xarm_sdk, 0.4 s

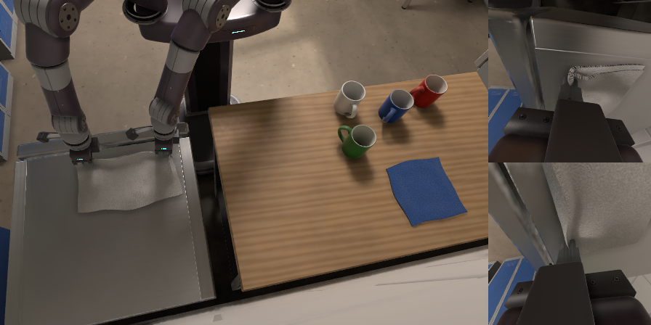R 407 -444 27, 7 -14 -99, 100 1 7, 2. L 415 -218 27, 8 -18 -98, 99 -6 9, 3. Camera 875 -119 987, -37 14 -92, 20 98 7
right.set_servo_cartesian([407.3, -443.6, 27.2, 176.2, 8.0, 89.9])
right.set_gripper_position(21)
left.set_servo_cartesian([415.2, -218.5, 26.9, 174.6, 10.3, 85.5])
left.set_gripper_position(26)

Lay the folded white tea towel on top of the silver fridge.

right.set_servo_cartesian([407.1, -444.0, 27.5, 176.3, 8.0, 89.9])
right.set_gripper_position(0)
left.set_servo_cartesian([416.3, -219.6, 27.9, 174.7, 10.3, 85.5])
left.set_gripper_position(46)
